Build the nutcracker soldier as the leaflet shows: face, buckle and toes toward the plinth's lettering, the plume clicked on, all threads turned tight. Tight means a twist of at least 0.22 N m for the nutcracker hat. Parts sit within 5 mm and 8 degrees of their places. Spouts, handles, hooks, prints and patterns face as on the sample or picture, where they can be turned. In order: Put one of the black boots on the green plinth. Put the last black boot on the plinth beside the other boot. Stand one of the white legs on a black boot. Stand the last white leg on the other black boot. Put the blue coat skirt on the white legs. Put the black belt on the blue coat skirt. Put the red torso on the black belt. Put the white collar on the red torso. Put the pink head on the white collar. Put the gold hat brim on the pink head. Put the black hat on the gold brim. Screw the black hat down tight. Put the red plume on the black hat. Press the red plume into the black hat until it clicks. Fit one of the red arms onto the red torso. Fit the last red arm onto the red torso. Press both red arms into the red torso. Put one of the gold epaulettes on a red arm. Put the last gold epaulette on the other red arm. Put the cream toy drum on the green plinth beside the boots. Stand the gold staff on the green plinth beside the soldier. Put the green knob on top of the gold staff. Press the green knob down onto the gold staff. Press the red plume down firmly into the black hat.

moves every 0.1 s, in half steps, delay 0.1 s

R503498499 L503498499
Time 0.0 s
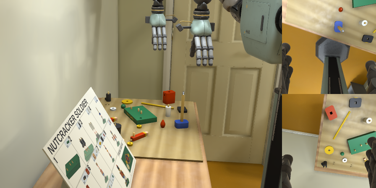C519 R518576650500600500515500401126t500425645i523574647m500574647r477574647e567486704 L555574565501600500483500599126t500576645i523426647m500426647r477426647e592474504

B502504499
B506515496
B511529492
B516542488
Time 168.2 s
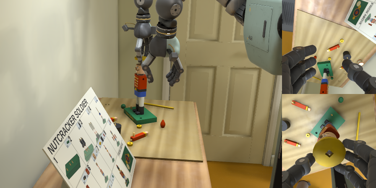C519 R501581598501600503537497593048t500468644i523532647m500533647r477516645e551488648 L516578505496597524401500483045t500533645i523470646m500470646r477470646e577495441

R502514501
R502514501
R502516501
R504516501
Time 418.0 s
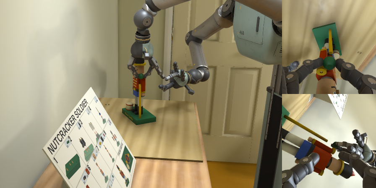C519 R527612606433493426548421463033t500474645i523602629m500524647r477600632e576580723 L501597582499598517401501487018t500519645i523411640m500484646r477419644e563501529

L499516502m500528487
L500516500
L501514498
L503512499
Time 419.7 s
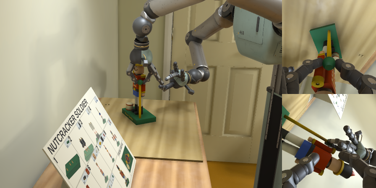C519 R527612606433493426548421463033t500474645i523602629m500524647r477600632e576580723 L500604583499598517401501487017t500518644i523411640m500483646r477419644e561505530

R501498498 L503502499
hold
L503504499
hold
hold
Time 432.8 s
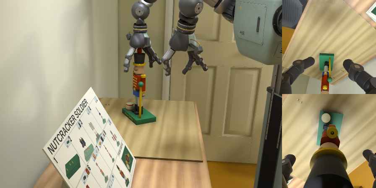C519 R497592600500600500578500563120t500430645i523602629m500568647r477600632e536494661 L531579531489597522410500457050t500534644i523397629m500467646r477398629e601501475

R501512503
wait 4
R503512503
R504512501
hold
R506512500
hold
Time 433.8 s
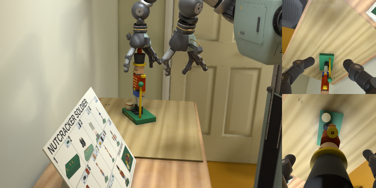C519 R497592600500600500578500563120t500430645i523602629m500568647r477600632e536494660 L531579531489597522410500457050t500534644i523397629m500467646r477398629e601501475

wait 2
R503508503
R503502503t500502500m500499500r500503497
R501484503t500505500m500496500
R501460503t500509500m500492500e514476493
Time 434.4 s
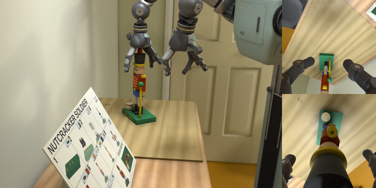C519 R498591600500600500578500563119t500431645i523602629m500567647r477599632e537494660 L531579530489597522410500457050t500534644i523397629m500467646r477398629e601501475

R504430501t500511500m500490500
R506414502t500509500m500489500
R505414509498502499500t500507500m500489500
R505428519496506500500t500505500m500489500
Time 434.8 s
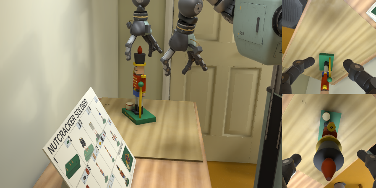C519 R498577600500600500578500563097t500441646i523602629m500556647r477599632e541487660 L531579531489597522410500457050t500534644i523397629m500467646r477398629e601501475

R510458539493514501500t500505499m500489499
R517486561488522502500t500506499m500489499
R523510583482530501500t500508500m500489500
R526526597478538502500t500508500m500489500e520540644
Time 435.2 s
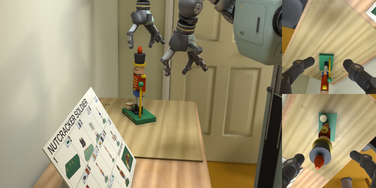C519 R500570609498600493585505552078t500447645i523602629m500543646r477599632e545484672 L531579530489597522410500457050t500534644i523397629m500467646r477398629e601501475

R528534602477540499500t500509500m500489500e532552645
R529536600477538497500t500509500m500495500e542562638
R531538601475538497500t500509500m500495500e556574635
R529536600476538495500t500509500
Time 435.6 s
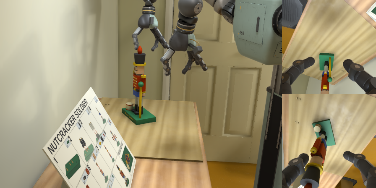C519 R506578633494597475597512520058t500457645i523602629m500533646r477599632e555499712 L531579531489597522410500457050t500534644i523397629m500467646r477398629e601501475

R530536603475538492500t500510500
R529534598475536492500t500503499m500495499
R526534590477534493500t500511498i500496503m500481495r500501499
R525532583480532492500t500502500i500500499m500500501r500504497
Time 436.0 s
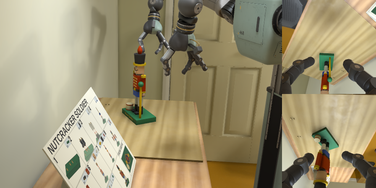C519 R511585652490591461599508494047t500464645i523602629m500529646r477599632e569515731 L531579531489597522410500457050t500534644i523397629m500467646r477398629e601501475

R521524567484526491500t500503500i500501499m500500501
R517516550488518493500m500510502
R510510530493512495500
R507506516496506499500
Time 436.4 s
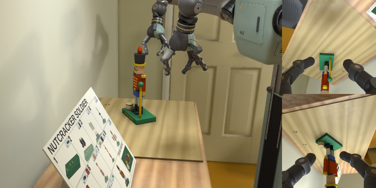C519 R515590665488587452597501476043t500467645i523603629m500528646r477602630e584533740 L531579531489597522410500457050t500534644i523397629m500467646r477398629e601501475

R504500506498502499500
hold
R503498499
hold
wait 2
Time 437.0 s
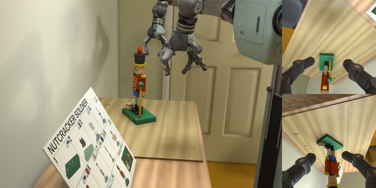C519 R515591667487586451597500475045t500468645i523603629m500530646r477603629e587536741 L531579531489597522410500457050t500534644i523397629m500467646r477398629e601501475

R501498496
R501496496
hold
hold
hold
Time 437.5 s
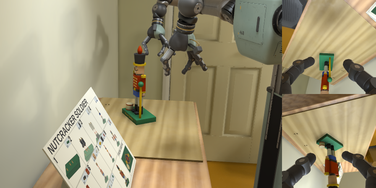C519 R515590666487586451597500475045t500468645i523603629m500530646r477603629e586535741 L531579531489597522410500457050t500534644i523397629m500467646r477398629e601501475

hold
hold
hold
hold
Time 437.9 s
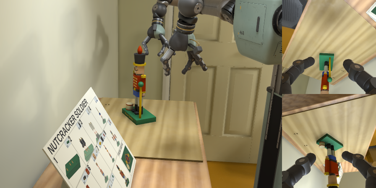C519 R515590666487586451597500475045t500468645i523603629m500530646r477603629e586535741 L531579531489597522410500457050t500534644i523397629m500467646r477398629e601501475

hold
hold
hold
hold
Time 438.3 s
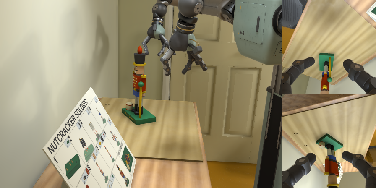C519 R515590666487586451597500475045t500468645i523603629m500530646r477603629e586535741 L531579531489597522410500457050t500534644i523397629m500467646r477398629e601501475

done
